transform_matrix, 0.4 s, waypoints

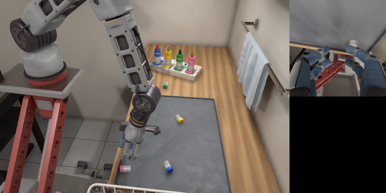R -46 -409 64, -8 30 -95, -95 -30 -2, 35, tips 18 -26 147, 18 26 146, -18 25 146, -18 -26 147. Base. Camera -582 -596 739, 78 17 -60, 20 -98 -1
matrix: 0.291 -0.953 -0.080 -0.046 -0.904 -0.302 0.303 -0.409 -0.313 -0.016 -0.950 0.064; gripper: 0.035; thumb: 0.018 -0.026 0.147; index: 0.018 0.026 0.146; middle: -0.018 0.025 0.146; ring: -0.018 -0.026 0.147
base: 0.000 0.000 0.000

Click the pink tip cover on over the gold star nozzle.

matrix: 0.271 -0.959 -0.081 -0.093 -0.915 -0.283 0.287 -0.409 -0.298 -0.003 -0.955 0.053; gripper: 0.036; index: 0.018 0.027 0.147
